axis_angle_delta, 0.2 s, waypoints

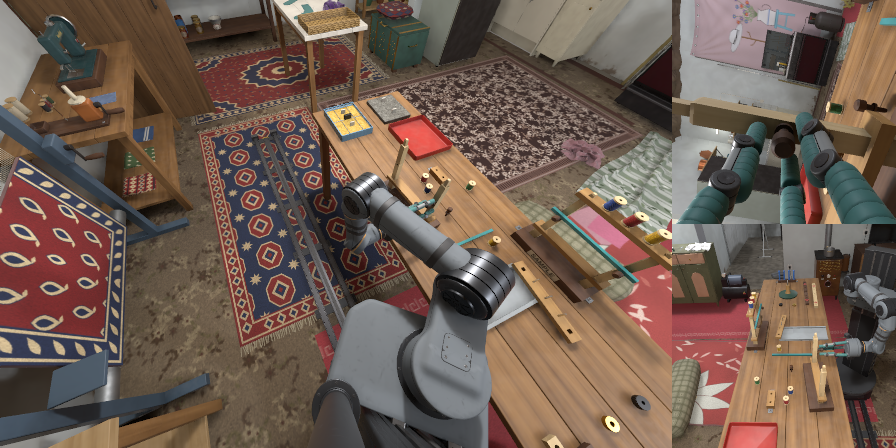R 574 33 174, 73 -69 0, -56 -59 -58, 32. Base. Camera 5 190 854, 49 17 -86, 32 -95 0

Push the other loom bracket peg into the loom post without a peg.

position: -0.9 0.9 0.0; rotation: 0.61 0.79 -0.11 0.9
base: 0.0 0.0 0.1
